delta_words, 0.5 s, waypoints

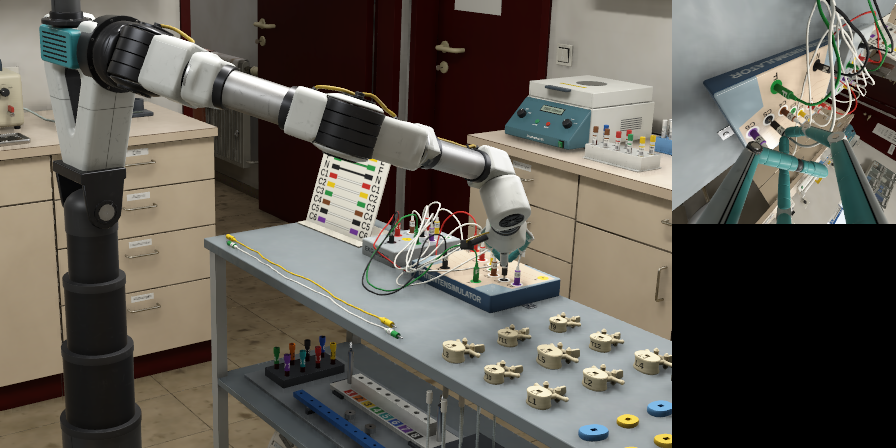R 358 678 2044, 16 62 77, 14 -78 61, 33, tips 0 53 154, 7 4 199, -7 4 199. Base. Camera 763, 0 28 96, 100 -2 0

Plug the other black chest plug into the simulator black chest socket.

R left 1 down 10 near 2 tipaway 0 close 14t500500500i489498496m510497496 B500500500
